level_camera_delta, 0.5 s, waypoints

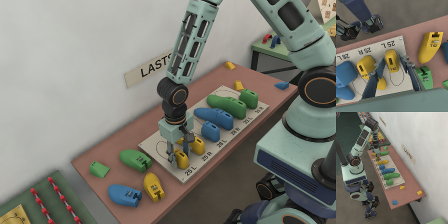R -24 677 561, 1 100 1, -73 1 -68, 51. Base. Camera 724, -6 64 76, 100 10 0

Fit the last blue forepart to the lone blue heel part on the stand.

R487447490500499500500 B500500500
